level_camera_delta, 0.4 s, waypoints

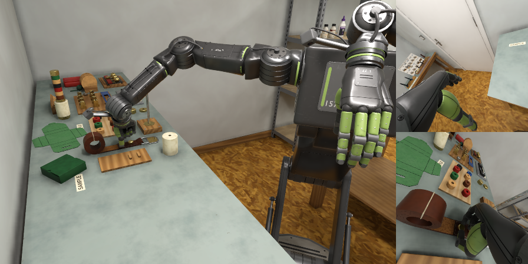R -282 532 938, 0 100 0, -18 0 98, 5, tips 17 33 106, 19 61 108, 7 44 68, -9 40 61, -21 40 55. L 268 251 458, 0 100 0, 32 0 95, 96, tips 15 12 123, 21 -106 124, 4 -106 125, -13 -107 122, -28 -104 102. Base. Camera 1400, 0 45 89, 100 -1 0

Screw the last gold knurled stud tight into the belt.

R501503495501577500495t502514493i503484490m500500496r499501497l500501497 L500500500500500500500 B500500500
